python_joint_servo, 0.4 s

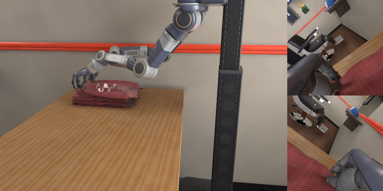R joints 14 47 -42 49 17 -39 16, 723 -147 896, 22 2 -97, 97 11 22, 0, tips 21 35 125, 22 53 126, 2 48 126, -13 47 122, -27 49 109. L joints -9 43 -23 50 -17 -50 44, 700 55 896, 22 2 -97, -97 -11 -23, 2, tips 12 -35 125, 21 -50 126, 3 -53 127, -13 -49 122, -28 -49 109. Torso joints 660. Base. Camera -71 1491 1309, 25 -93 -28, -97 -26 0
right.servo_j([0.243, 0.822, -0.728, 0.863, 0.299, -0.687, 0.273])
right.gripper.move(0.000)
right.move_thumb(0.021, 0.035, 0.125)
right.move_index(0.022, 0.053, 0.126)
right.move_middle(0.002, 0.048, 0.126)
right.move_ring(-0.013, 0.047, 0.122)
right.move_little(-0.027, 0.049, 0.109)
left.servo_j([-0.152, 0.758, -0.398, 0.871, -0.294, -0.879, 0.772])
left.gripper.move(0.002)
left.move_thumb(0.012, -0.035, 0.125)
left.move_index(0.021, -0.050, 0.126)
left.move_middle(0.003, -0.053, 0.127)
left.move_ring(-0.013, -0.049, 0.122)
left.move_little(-0.028, -0.049, 0.109)
torso.move(0.660)
base.move(0.000, 0.000, 0.000)

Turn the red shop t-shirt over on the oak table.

right.servo_j([0.188, 0.889, -0.716, 0.715, 0.360, -0.645, 0.240])
right.move_thumb(0.020, 0.073, 0.106)
right.move_index(0.019, 0.028, 0.114)
right.move_middle(0.005, 0.038, 0.119)
right.move_little(-0.027, 0.050, 0.109)
left.servo_j([-0.172, 0.830, -0.387, 0.731, -0.271, -0.837, 0.771])
left.gripper.move(0.000)
left.move_thumb(0.020, -0.075, 0.105)
left.move_index(0.019, -0.028, 0.115)
left.move_middle(0.005, -0.040, 0.119)
left.move_ring(-0.012, -0.047, 0.121)
left.move_little(-0.028, -0.050, 0.109)
